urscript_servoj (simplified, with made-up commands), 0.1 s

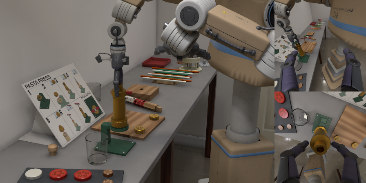R joints 106 10 -127 78 -59 22 -93, 454 -178 1149, 0 0 -100, -31 -95 0, 64, tips 0 -41 146, 0 40 147. L joints 71 52 -49 97 -82 52 123, 321 173 1359, -33 -87 -38, -93 37 -6, 126, tips 0 75 146, 0 -74 147. Torso joints 759. Base. Camera 662 1151 1583, -20 -93 -31, -98 21 0
right: servoj([1.8479, 0.1716, -2.2183, 1.3693, -1.0240, 0.3815, -1.6150])
right: rq_move(125)
right: set_thumb([0.000, -0.041, 0.146])
right: set_index([0.000, 0.040, 0.147])
left: servoj([1.2330, 0.9123, -0.8587, 1.6901, -1.4358, 0.9136, 2.1478])
left: rq_move(0)
left: set_thumb([0.000, 0.075, 0.146])
left: set_index([0.000, -0.074, 0.147])
set_torso([0.759])
set_base([0.000, 0.000, 0.0000])

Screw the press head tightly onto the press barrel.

right: servoj([1.8469, 0.1727, -2.2180, 1.3737, -1.0242, 0.3747, -2.0914])
right: rq_move(124)
left: servoj([1.2318, 0.9127, -0.8598, 1.6896, -1.4355, 0.9133, 2.1461])
set_base([0.000, 0.000, 0.0005])
